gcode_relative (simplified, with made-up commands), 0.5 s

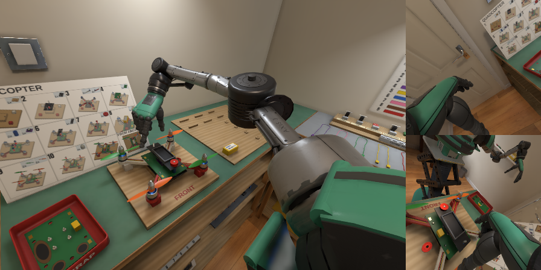R 558 -307 990, -2 1 -100, -41 91 1, 71, tips 15 -12 123, 16 104 124, 6 44 74, -10 41 66, -22 39 59. L 432 286 1086, 1 0 -100, -100 1 -1, 96, tips 15 12 123, 21 -106 124, 4 -106 125, -13 -107 122, -28 -104 102. Base. Head -46 26. Camera 128 -66 1303, 56 -64 -52, -71 -70 10

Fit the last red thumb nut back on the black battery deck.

T1 G91 G1 X-5.8 Y-14.1 Z7.2 A-0.3 B1.9 C-14.7 S43.4
T1 M100 (thumb) 0.3 20.3 1.4
T1 M100 (index) 0.2 -19.9 1.4
